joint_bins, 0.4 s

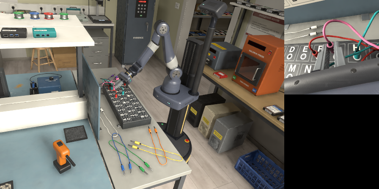R joints 35 30 120 134 35 -155, 493 -192 112, 85 -10 -52, -12 -99 0, 12. Torso joints 471. Base. Camera 1418 873 924, -65 -56 -52, -70 70 12

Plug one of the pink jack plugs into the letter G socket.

128 136 128 136 134 118 0 128 128 128 128
